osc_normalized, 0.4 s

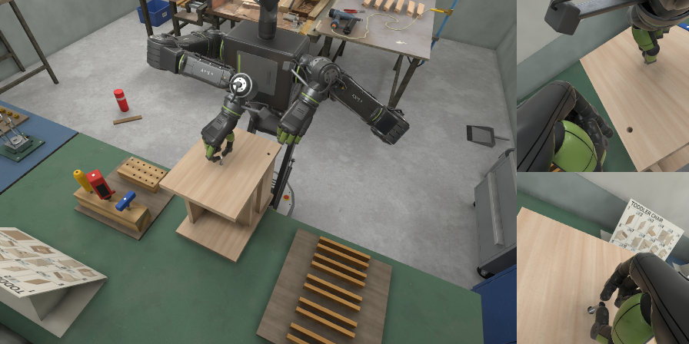R 497 68 1131, 8 3 -100, 93 -37 6, 2, tips 16 34 106, 18 57 108, 7 44 68, -10 41 60, -21 40 54. L 376 211 1174, -3 -21 -98, -99 13 0, 0, tips 21 -44 80, 18 -48 125, 7 -44 74, -10 -40 67, -22 -39 59. Base. Camera 995 379 1778, -60 -22 -77, -41 91 6

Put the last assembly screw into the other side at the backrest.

[0.000, 0.000, 0.000, 0.000, 0.000, 0.000, 0.78, 0.006, -0.012, -0.005, 0.000, 0.033, 0.000, -0.006, -0.005, 0.036, 0.001, -0.003, 0.025, -0.004, -0.002, 0.022, 0.000, 0.000, 0.000, 0.000, 0.000, 0.000, 1.00, 0.000, 0.000, 0.000, 0.000, 0.000, 0.000, 0.000, 0.000, 0.000, 0.000, 0.000, 0.000, 0.000, 0.000, 0.000, 0.000, 0.000, 0.000]
